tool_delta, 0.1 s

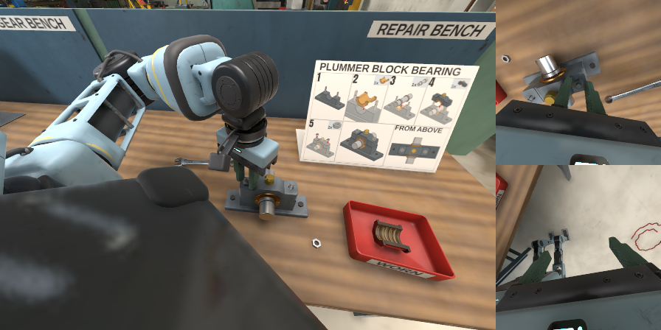R 393 148 -231, 0 100 0, 69 0 -72, 110. L -3 298 236, 0 100 0, -77 0 63, 26. Base. Head 46 47. Camera 404, 0 73 69, 100 0 0

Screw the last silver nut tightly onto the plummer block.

R500500500 L500500487500500500505 B500500500
